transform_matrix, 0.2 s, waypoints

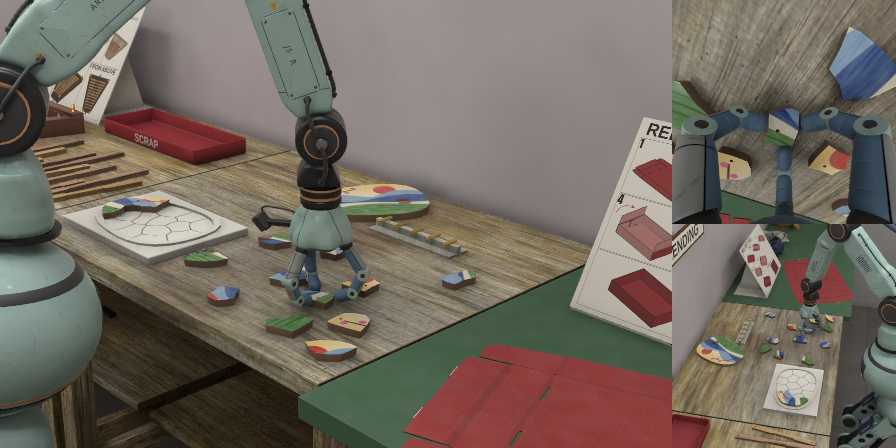R 349 -198 8, 0 0 -100, 99 12 0, 42, tips 0 -29 133, 25 14 133, -25 15 133. Base. Camera -548 -1307 660, 60 72 -35, 77 -64 1
matrix: -0.119 0.993 -0.001 0.349 0.993 0.119 0.000 -0.198 0.000 -0.001 -1.000 0.008; gripper: 0.042; thumb: 0.000 -0.029 0.133; index: 0.025 0.014 0.133; middle: -0.025 0.015 0.133
base: 0.000 0.000 0.000

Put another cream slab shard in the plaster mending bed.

gripper: 0.032; thumb: 0.000 -0.024 0.133; index: 0.021 0.011 0.133; middle: -0.020 0.012 0.133
